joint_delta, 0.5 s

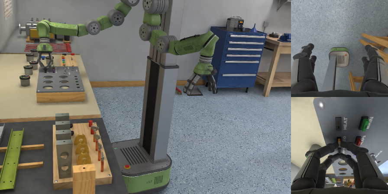R joints 1 34 21 40 163 113 -29, 652 -123 90, 5 34 -94, -99 13 0, 0, tips 18 -7 146, 18 8 146, -18 5 145, -18 -5 145. L joints 100 -8 74 46 59 -146 137, 3 633 168, 0 0 -100, 100 -3 0, 126, tips 18 74 147, 18 -74 147, -18 -74 147, -18 74 147. Torso joints 815. Base. Camera 844 1714 647, -42 -83 -37, -91 41 9

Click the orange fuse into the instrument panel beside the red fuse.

R500496503503500504499506t500497499i500503500m500503500r500497500 L501502499499500500499500 B500500500
